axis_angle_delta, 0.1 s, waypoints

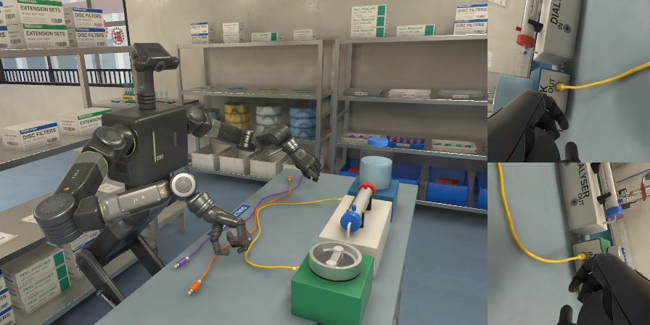R 520 -300 70, 32 -34 -88, 77 64 3, 10, tips 17 29 106, 18 64 108, 7 43 74, -10 40 66, -22 39 60. L 540 314 69, 34 39 -86, -79 61 -3, 9, tips 17 -30 107, 18 -65 108, 6 -43 74, -10 -40 66, -21 -39 59. Base. Camera 940 -1023 590, -45 84 -31, 89 46 -3

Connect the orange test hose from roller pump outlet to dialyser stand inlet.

right position: -6.2 -3.9 0.0; rotation: 0.08 0.07 -0.99 26.2; thumb: 0.0 0.0 0.0; index: -0.1 0.0 0.0; middle: 0.0 0.0 0.0; ring: 0.0 0.0 0.0; little: 0.0 0.0 0.0
left position: -6.0 5.2 0.0; rotation: -0.09 0.13 0.99 28.2; gripper: 0.9; thumb: 0.0 0.1 0.0; index: 0.0 0.0 0.0; middle: 0.0 0.0 0.0; ring: 0.0 0.0 0.0; little: 0.0 0.0 0.0
base: 0.1 0.0 0.0
